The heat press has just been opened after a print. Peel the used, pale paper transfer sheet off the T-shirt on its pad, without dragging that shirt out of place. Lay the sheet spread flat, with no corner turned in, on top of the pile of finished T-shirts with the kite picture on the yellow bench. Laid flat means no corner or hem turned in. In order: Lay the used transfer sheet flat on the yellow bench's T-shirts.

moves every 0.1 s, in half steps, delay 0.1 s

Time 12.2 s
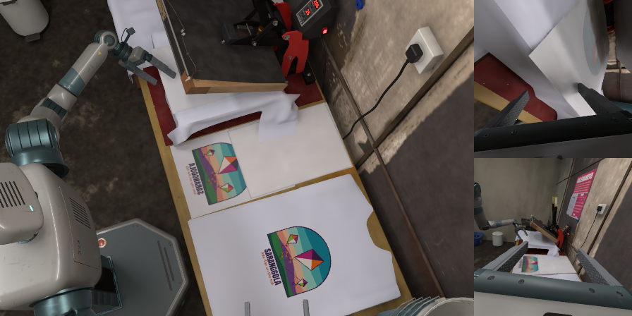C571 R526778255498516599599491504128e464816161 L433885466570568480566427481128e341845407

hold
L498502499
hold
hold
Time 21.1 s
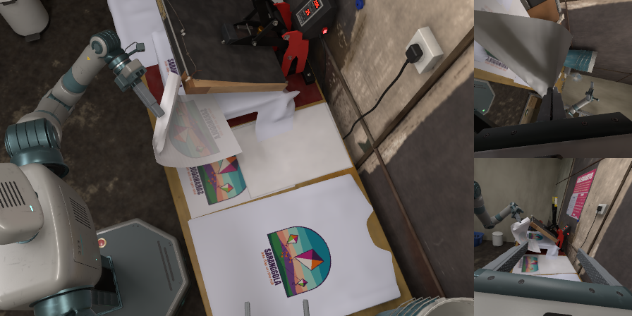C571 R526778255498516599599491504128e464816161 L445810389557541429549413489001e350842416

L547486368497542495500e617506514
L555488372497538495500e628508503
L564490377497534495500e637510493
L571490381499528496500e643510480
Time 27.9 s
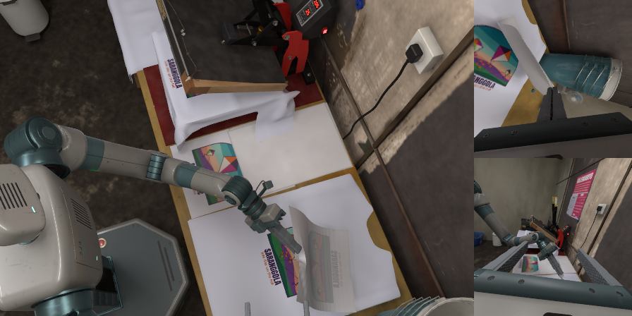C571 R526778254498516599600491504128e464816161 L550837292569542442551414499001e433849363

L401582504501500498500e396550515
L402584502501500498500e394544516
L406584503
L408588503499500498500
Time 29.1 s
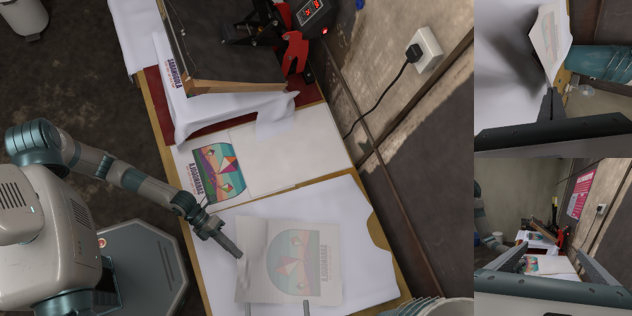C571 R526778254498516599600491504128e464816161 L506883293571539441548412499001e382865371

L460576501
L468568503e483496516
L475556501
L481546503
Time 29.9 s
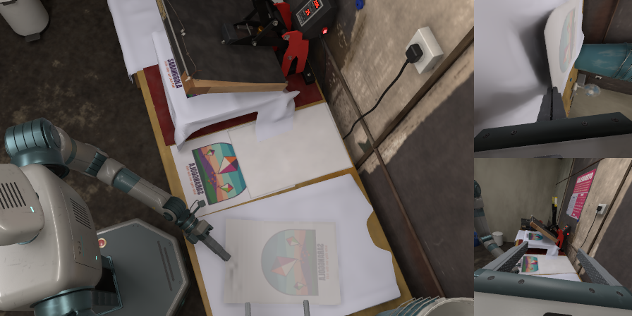C571 R527778254498516599600491504128e464816161 L496903294571539441547412499001e375865374

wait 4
L498498499
hold
hold
hold
L502492501500500500514
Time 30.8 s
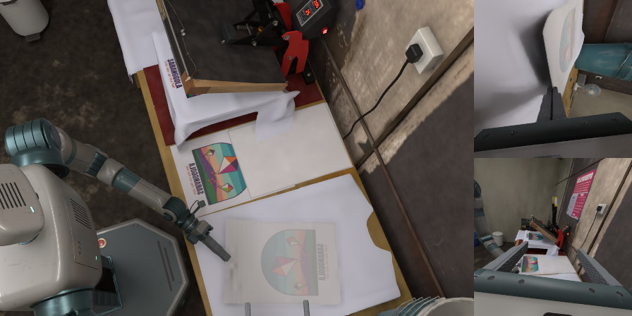C571 R527778254498516599600491504128e464816161 L496903293571539441547412499001e375865374

L506486502500500500527
L504480501
L498480501
L483484501
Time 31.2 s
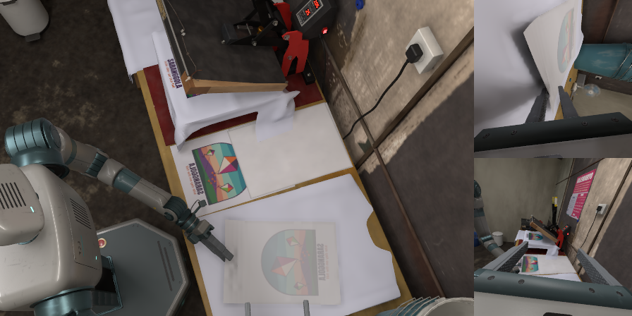C571 R527778254498516599600491504128e464816161 L497901293571539441547412499028e375865373

L466488501499500502500
L452484501501500504500
L446472501500500508504e454500495
L456446502499500510500e463500492
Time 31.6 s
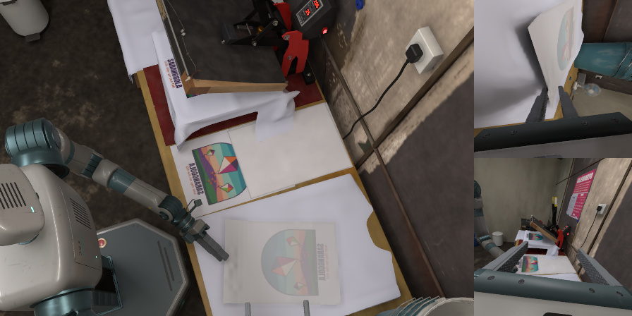C571 R527778254498516599600491504128e464816161 L492899293570540441549413499031e371865373

L472420503499500512504e483502487
L487404503501500513500e503504480
L494402500501500513500e518506480
L496416501501500511500
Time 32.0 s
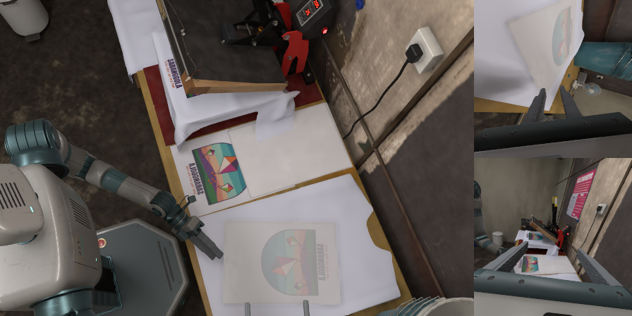C571 R526778254498516599600491504128e464816161 L488887294567545441555416498036e366865371

L496434501500500508500
L496460501
L498478501499500502503
hold
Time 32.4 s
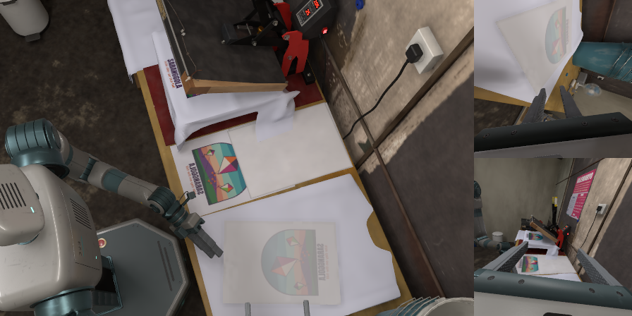C571 R527778254498516599600491504128e464816161 L487877294565548441559419498036e369866368

hold
hold
hold
hold
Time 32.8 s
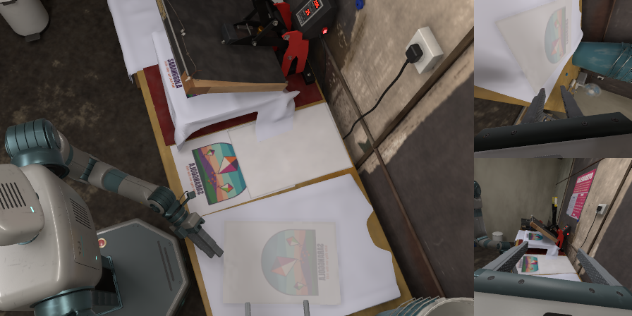C571 R527778254498516599600491504128e464816161 L487876294565548441559419498039e369866368

hold
hold
hold
hold
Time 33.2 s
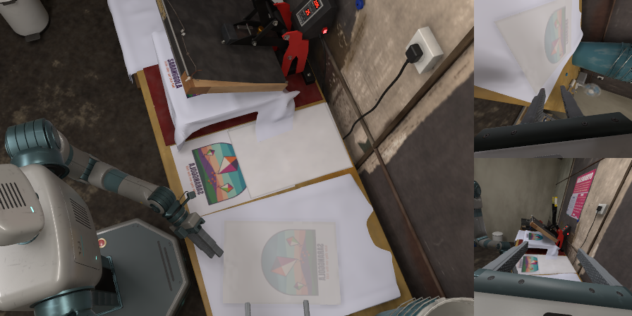C571 R527778254498516599600491504128e464816161 L487876294565548441559419498039e369866368

done
